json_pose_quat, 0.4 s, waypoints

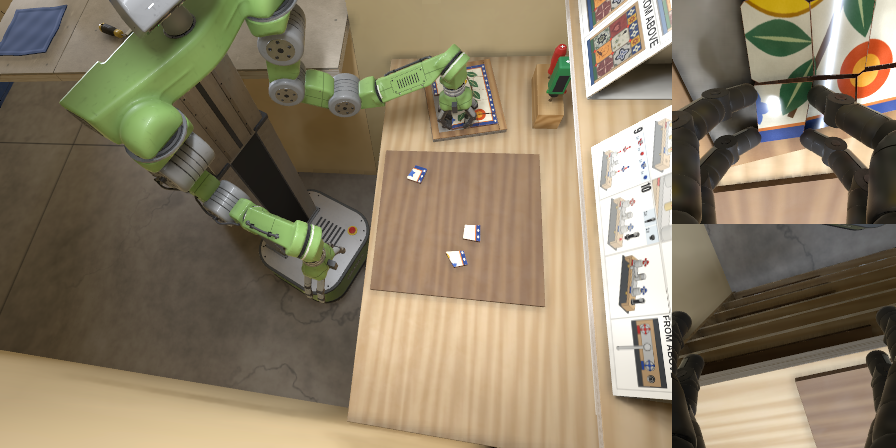R 391 -200 972, 0 0 -100, -19 98 0, 126, tips 18 -74 147, 18 74 147, -18 74 147, -18 -74 147. L 464 434 914, 14 6 -99, 90 41 15, 35, tips 19 24 147, 18 -27 147, -18 -25 147, -18 21 146. Base. Camera 754 -343 2050, -35 23 -91, 82 54 -18
{"right": {"position": [0.391, -0.200, 0.972], "rotation": [0.001, 0.095, -0.995, 0.001], "gripper": 0.126, "thumb": [0.018, -0.074, 0.147], "index": [0.018, 0.074, 0.147], "middle": [-0.018, 0.074, 0.147], "ring": [-0.018, -0.074, 0.147]}, "left": {"position": [0.464, 0.434, 0.914], "rotation": [0.041, 0.541, 0.837, 0.065], "gripper": 0.035, "thumb": [0.019, 0.024, 0.147], "index": [0.018, -0.027, 0.147], "middle": [-0.018, -0.025, 0.147], "ring": [-0.018, 0.021, 0.146]}, "base": [0.000, 0.000, 0.000]}

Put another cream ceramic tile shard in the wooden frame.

{"right": {"position": [0.392, -0.200, 0.972]}, "left": {"rotation": [0.041, 0.541, 0.838, 0.065], "gripper": 0.037, "thumb": [0.019, 0.025, 0.147], "index": [0.018, -0.028, 0.147], "middle": [-0.018, -0.026, 0.147], "ring": [-0.018, 0.022, 0.146]}}
